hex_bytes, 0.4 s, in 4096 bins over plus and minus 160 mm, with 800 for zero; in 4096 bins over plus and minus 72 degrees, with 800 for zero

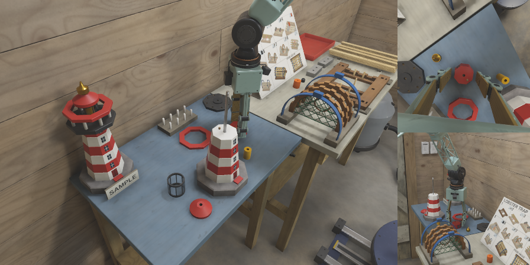R 142 625 797, 0 100 0, 11 0 -99, 82. Camera 664, 0 64 77, 100 0 0

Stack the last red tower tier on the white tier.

7FF7FF839800800800888
